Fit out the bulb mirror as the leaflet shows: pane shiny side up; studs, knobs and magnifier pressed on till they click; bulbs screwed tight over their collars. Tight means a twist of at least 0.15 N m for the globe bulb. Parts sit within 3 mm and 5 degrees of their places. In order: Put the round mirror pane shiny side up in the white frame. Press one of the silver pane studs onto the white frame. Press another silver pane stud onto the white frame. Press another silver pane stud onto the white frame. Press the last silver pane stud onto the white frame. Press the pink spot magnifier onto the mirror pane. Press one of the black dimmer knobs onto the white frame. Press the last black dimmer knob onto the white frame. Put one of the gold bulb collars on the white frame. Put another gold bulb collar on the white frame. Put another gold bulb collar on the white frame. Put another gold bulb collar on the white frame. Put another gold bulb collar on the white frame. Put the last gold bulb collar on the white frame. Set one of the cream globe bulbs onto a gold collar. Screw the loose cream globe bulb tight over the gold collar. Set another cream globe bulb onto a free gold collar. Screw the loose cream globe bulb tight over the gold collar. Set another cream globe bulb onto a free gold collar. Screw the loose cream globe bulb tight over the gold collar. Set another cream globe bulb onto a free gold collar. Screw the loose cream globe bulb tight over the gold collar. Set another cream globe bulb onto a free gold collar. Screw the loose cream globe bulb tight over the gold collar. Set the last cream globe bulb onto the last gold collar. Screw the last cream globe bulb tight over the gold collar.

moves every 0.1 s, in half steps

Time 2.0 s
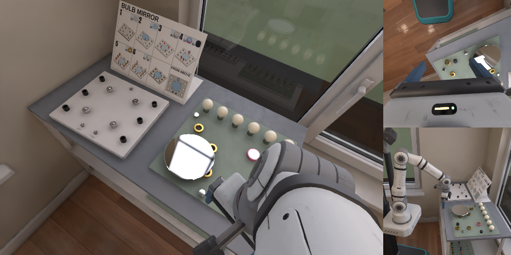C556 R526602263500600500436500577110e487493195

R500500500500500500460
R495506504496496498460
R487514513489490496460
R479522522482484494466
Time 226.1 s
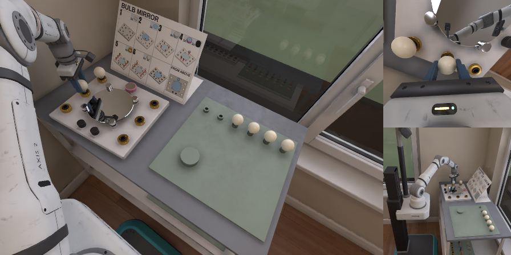C556 R399652395500600500501500400043e426547319

R502500499500616500500
R502500499500614500500
R502500499500614500500
R502500499498614501500
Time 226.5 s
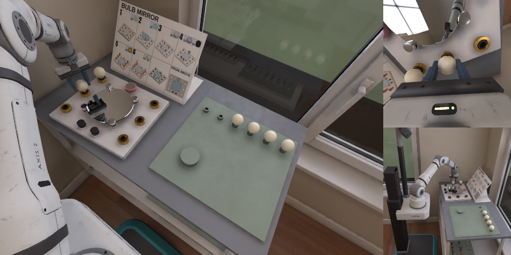C556 R399653396500600500420500440043e426547319

R502502499498614501500
R502502499501614502500
R502502499501614502500
R502502499500614503500
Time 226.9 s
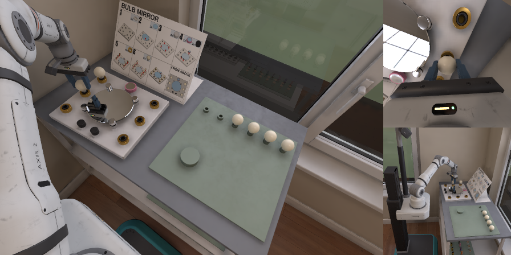C556 R399653396501600501402501519043e426547319

R502502499500614503500
R502502499500614503500
R502502499500614503500
R502502499501614502500
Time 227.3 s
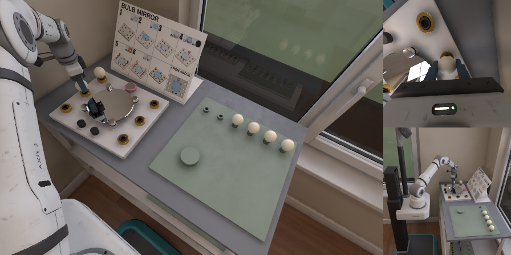C556 R399653395500600500439501579043e426547319

R502502499501614502500
R502502499501614502500
R502502499501614502500
R502502499500614500500
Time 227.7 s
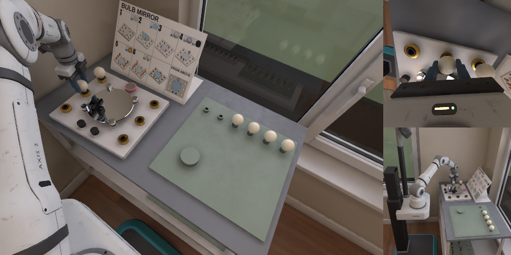C556 R399653395500600500518501598043e426547319

R502502499500614500500
R502502499500606500514
R502500499500568500500
R502500499500528500500
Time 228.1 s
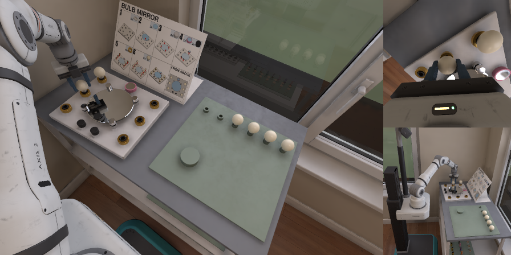C556 R399653395499600500582500558044e426547319

hold
R498498501500492500500
R498498501499452498500
R500498500500410497500
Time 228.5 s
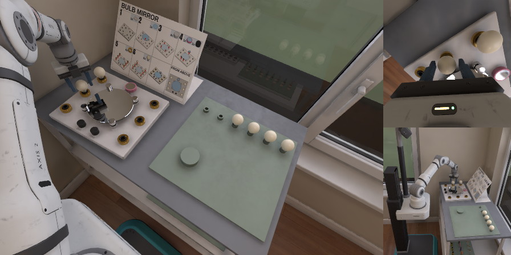C556 R399653395500600500577500564057e426547319

R500500500502392499500
R499500498500388500500
R500500500500388500500
R500500500500388500500
